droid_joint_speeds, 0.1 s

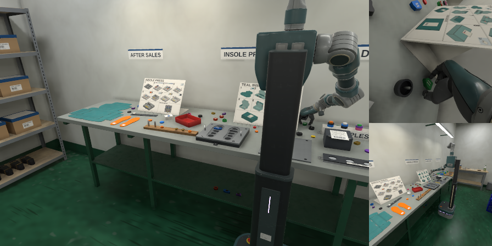R joints 45 17 -45 40 81 -48 -100, 670 -98 15, 38 -4 -93, 8 100 -1, 21, tips 15 21 124, 15 72 125, 7 43 74, -10 40 66, -21 39 60. Torso joints 884. Base. Camera -984 -78 603, 82 45 -35, 47 -88 -4

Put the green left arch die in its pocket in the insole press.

[0.03, -0.03, 0.01, -0.07, 0.01, -0.01, -0.04, 0.77, 0.000, 0.000, 0.000, 0.000, 0.000, 0.000, 0.000, 0.000, 0.000, 0.000, 0.000, 0.000, 0.000, 0.000, 0.000, 0.000, 0.000, 0.000, 0.00]
